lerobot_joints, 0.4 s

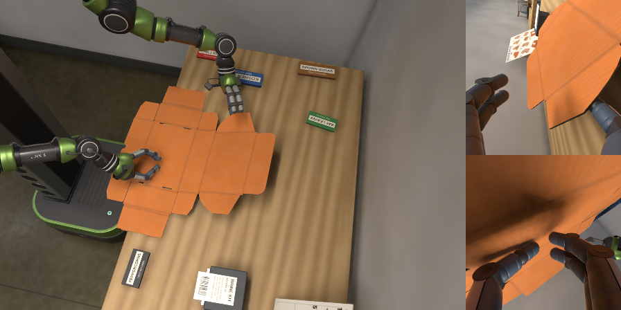R joints -32 -19 91 -47 -46 -15, 445 -51 23, 71 49 -51, -25 85 47, 12, tips 0 -14 144, 12 15 146, -12 15 146. L joints 12 29 44 41 -70 -90, 684 141 122, 40 -89 -20, -11 17 -98, 93, tips 0 58 145, 12 -53 147, -12 -53 147. Torso joints 719. Base. Camera 783 -508 1200, -7 42 -91, 98 21 2
{"right_j1.pos": -32.5, "right_j2.pos": -19.4, "right_j3.pos": 90.6, "right_j4.pos": -46.5, "right_j5.pos": -45.6, "right_j6.pos": -15.3, "right_grip.pos": 10, "right_thumb_x.pos": 0.0, "right_thumb_y.pos": -13.9, "right_thumb_z.pos": 144.4, "right_index_x.pos": 11.5, "right_index_y.pos": 15.4, "right_index_z.pos": 146.1, "right_middle_x.pos": -11.5, "right_middle_y.pos": 15.4, "right_middle_z.pos": 146.1, "left_j1.pos": 11.8, "left_j2.pos": 29.2, "left_j3.pos": 43.8, "left_j4.pos": 40.6, "left_j5.pos": -70.1, "left_j6.pos": -90.2, "left_grip.pos": 74, "left_thumb_x.pos": 0.0, "left_thumb_y.pos": 57.7, "left_thumb_z.pos": 144.9, "left_index_x.pos": 11.5, "left_index_y.pos": -52.7, "left_index_z.pos": 146.7, "left_middle_x.pos": -11.5, "left_middle_y.pos": -52.7, "left_middle_z.pos": 147.0, "t1.pos": 719.3, "forward.pos": 0.0, "left.pos": 0.0, "turn_left.pos": 0.0}

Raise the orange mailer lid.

{"right_j1.pos": -32.3, "right_j2.pos": -19.1, "right_j3.pos": 89.6, "right_j4.pos": -45.7, "right_j5.pos": -45.2, "right_j6.pos": -15.7, "right_grip.pos": 19, "right_thumb_x.pos": 0.0, "right_thumb_y.pos": -25.8, "right_thumb_z.pos": 147.4, "right_index_x.pos": 11.5, "right_index_y.pos": 15.5, "right_index_z.pos": 146.0, "right_middle_x.pos": -11.5, "right_middle_y.pos": 15.5, "right_middle_z.pos": 146.0, "left_j1.pos": 14.7, "left_j2.pos": 25.3, "left_j3.pos": 61.9, "left_j4.pos": 41.6, "left_j5.pos": -96.3, "left_j6.pos": -90.9, "left_grip.pos": 83, "left_thumb_x.pos": 0.0, "left_thumb_y.pos": 63.6, "left_thumb_z.pos": 145.8, "left_index_x.pos": 11.5, "left_index_y.pos": -60.5, "left_index_z.pos": 146.7, "left_middle_x.pos": -11.5, "left_middle_y.pos": -60.9, "left_middle_z.pos": 147.0, "t1.pos": 718.6, "forward.pos": -0.1, "left.pos": 0.0, "turn_left.pos": 0.0}
